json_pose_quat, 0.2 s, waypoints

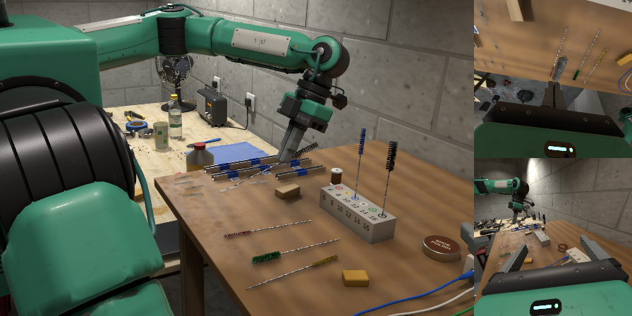R 555 -421 215, 56 83 -7, 83 -55 13, 110. L 551 21 158, -41 4 -91, -12 -99 0, 2. Camera 18 -623 488, 51 78 -38, 84 -54 1
{"right": {"position": [0.555, -0.421, 0.215], "rotation": [0.278, -0.622, -0.385, -0.623], "gripper": 0.110}, "left": {"position": [0.551, 0.021, 0.158], "rotation": [0.011, -0.976, 0.057, 0.211], "gripper": 0.002}}

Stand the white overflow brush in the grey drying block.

{"right": {"position": [0.554, -0.421, 0.215]}, "left": {"position": [0.568, 0.006, 0.178], "rotation": [0.002, -0.994, 0.058, 0.087], "gripper": 0.000}}
